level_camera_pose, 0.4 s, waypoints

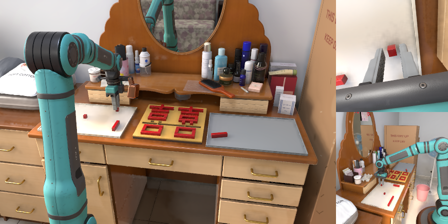R -267 661 1291, 0 100 0, 19 0 98, 26. Camera 696, -1 48 88, 100 2 0
R433665573500600500519500598026

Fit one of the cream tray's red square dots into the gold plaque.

R433667573500600500519500598026
